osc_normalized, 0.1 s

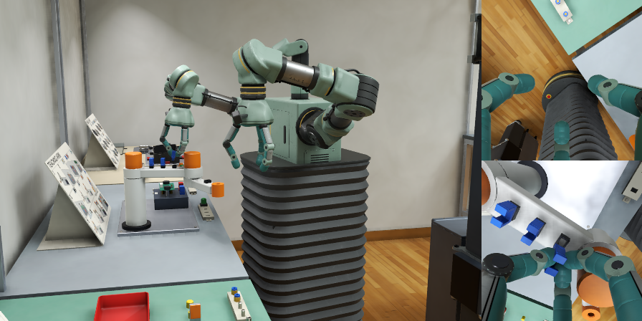R 478 15 245, 14 1 -99, -94 32 -13, 3, tips 0 -13 144, 7 5 142, -5 4 142. L 419 520 298, 0 0 -100, 96 -27 0, 62, tips 0 38 146, 34 -19 147, -34 -19 147. Base. Camera 874 1616 522, -36 -92 -18, -93 36 -1

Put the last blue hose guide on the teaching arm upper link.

[0.000, 0.000, 0.000, 0.007, -0.005, 0.000, 0.99, 0.000, 0.000, 0.000, 0.000, 0.000, 0.000, 0.000, 0.000, 0.000, 0.000, 0.000, 0.000, 0.000, 0.000, 0.000, 0.14, 0.000, 0.000, 0.000, 0.000, 0.000, 0.000, 0.000, 0.000, 0.000, 0.000, 0.000, 0.000]
